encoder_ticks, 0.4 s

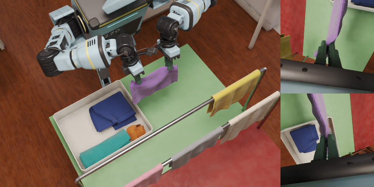R joints 143 32 -92 98 106 -90 -22, 499 -118 1193, 25 8 -96, 97 -2 25, 5. L joints 137 20 -86 91 101 -91 -19, 508 35 1189, 26 -11 -96, -96 2 -27, 7. Torso joints 444. Base. Camera 1148 -440 2372, -44 22 -87, 52 85 -4
3670,2414,996,3166,3252,1028,1792,5,3604,2276,1071,3081,3194,1013,1827,7,444,0,0,2048

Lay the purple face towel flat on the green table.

3669,2414,996,3164,3252,1028,1790,5,3604,2274,1070,3079,3194,1013,1826,5,444,0,59,2046
